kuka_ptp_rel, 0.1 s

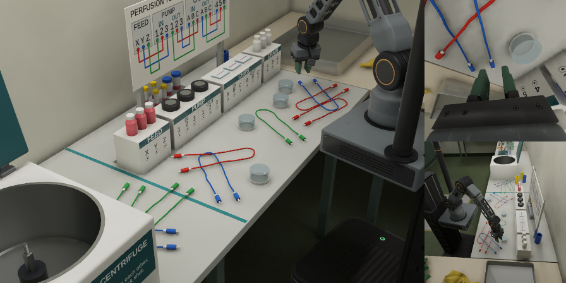R joints 19 33 109 -5 27 18, 504 -161 85, 17 -10 -98, 54 84 1, 27. Torso joints 464. Base. Camera -544 1386 903, 60 -60 -53, -72 -70 -2

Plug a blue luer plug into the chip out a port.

PTP_REL {A1 0.12, A2 0.29, A3 -0.10, A4 0.01, A5 -0.21, A6 -0.11}
